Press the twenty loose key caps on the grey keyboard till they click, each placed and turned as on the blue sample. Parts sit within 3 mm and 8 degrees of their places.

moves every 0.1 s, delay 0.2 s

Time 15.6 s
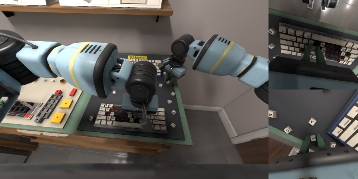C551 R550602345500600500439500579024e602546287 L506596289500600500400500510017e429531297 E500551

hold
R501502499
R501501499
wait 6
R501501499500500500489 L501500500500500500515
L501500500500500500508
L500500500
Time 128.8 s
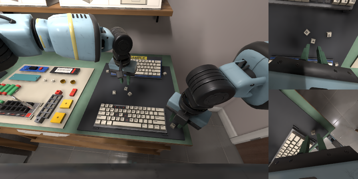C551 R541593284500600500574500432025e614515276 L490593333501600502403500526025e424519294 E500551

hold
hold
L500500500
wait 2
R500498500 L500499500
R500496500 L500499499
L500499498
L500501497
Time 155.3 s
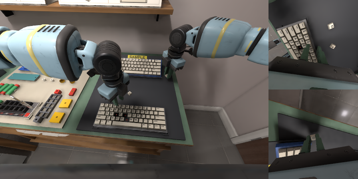C551 R548594351500600500542500409017e593526291 L483591306500600500562500578026e409522291 E500551

R476492475500461501500 L488500526500533500500
R468497466500452501500 L488502525500532500500
R462500460500448500500e495495501 L489503523501529500500
R460500458499448500500e490495503 L491504520501525500500
R459500457499447500500e486498505 L493503514501518501500
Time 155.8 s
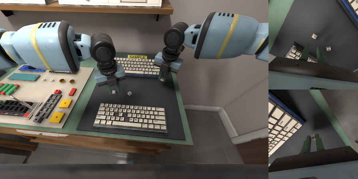C551 R538590339500600500584501446017e595522289 L478591319500600500594500535026e406525290 E500551

R460501457499447501500e483500506 L496502508500511501500
R460500458500447501500e479501507 L498500504500505500500
R459499458500447501500e476500507
R458501458499447500500e471502508
R459503458499448500500e466504508
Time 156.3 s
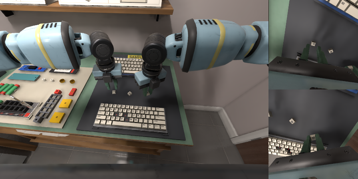C551 R516590317500600500592500540017e588521292 L475593325500600500600500507026e406527290 E500551

R464505462500453500500e469503506
R469505468500460501500e470503504
R478504477499471501500
R486502486499482501500
R494500494500492500500
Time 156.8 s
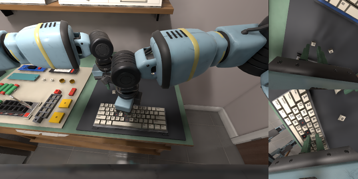C551 R494591294500600500520500598017e571521295 L475592325500600500600500507026e406527290 E500551

hold
R500500500
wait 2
R499502501 L501506500500501500500
R498503502 L501512500
R498504502 L501518500500501500500e501506501
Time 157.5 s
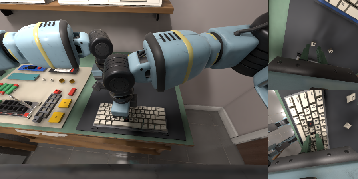C551 R491591292500600500509500600017e567522295 L475592325500600500600500507026e406527290 E500551

R498503501 L501520500500501500500e502505501
R499502500 L500517500e501508501
L500512500e501506501
L500506499
hold
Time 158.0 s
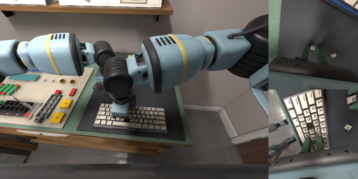C551 R491594293500600500509500600017e566524296 L475601325500600500600500505026e407532291 E500551

L500503500
hold
hold
L500502500
L500501500
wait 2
R500500500500500500515 L500501500500500500488
R500500500500500500508
hold
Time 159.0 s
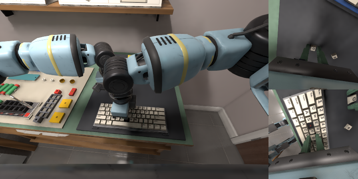C551 R491593293500600500509500600017e566524296 L475602325500600500600500505026e407531291 E500551

hold
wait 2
R500498498499500501500
R500495495497500501500
R499495491496500500500
R499497487495500500500
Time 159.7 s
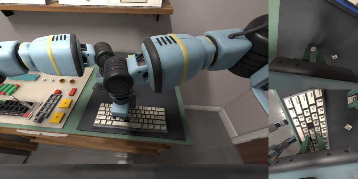C551 R491593292500600500509500600025e567524296 L475602325500600500600500505018e407531291 E500551

R499502489495500500500
R500507495
R500508499
hold
R500503499
